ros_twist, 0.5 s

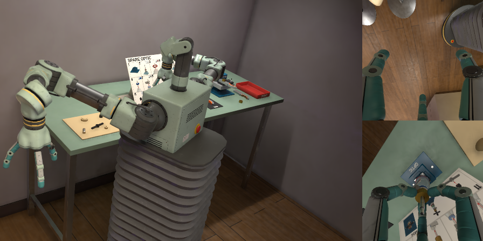R 365 -543 121, -2 2 -100, 99 -11 -2, 24, tips 0 -21 132, 17 9 133, -17 9 132. L 187 578 258, 0 0 -100, 0 -100 0, 142, tips 0 82 147, 71 -41 147, -71 -41 147. Base. Camera -564 1287 987, 35 -82 -45, -87 -46 18

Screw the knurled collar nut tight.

right_twist: {linear: {x: -0.001, y: 0.001, z: 0.001}, angular: {x: 0.03, y: -0.04, z: 1.87}}
right_gripper: {position: 0.032}
right_thumb: {thumb_x: 0.000, thumb_y: -0.003, thumb_z: 0.001}
right_index: {index_x: 0.005, index_y: 0.004, index_z: 0.001}
right_middle: {middle_x: -0.006, middle_y: 0.003, middle_z: 0.001}
left_twist: {linear: {x: 0.000, y: 0.000, z: 0.000}, angular: {x: 0.00, y: 0.00, z: 0.00}}
left_gripper: {position: 0.142}
left_thumb: {thumb_x: 0.000, thumb_y: 0.000, thumb_z: 0.000}
left_index: {index_x: 0.000, index_y: 0.000, index_z: 0.000}
left_middle: {middle_x: 0.000, middle_y: 0.000, middle_z: 0.000}
cmd_vel: {linear: {x: 0.000, y: 0.000}, angular: {z: 0.000}}
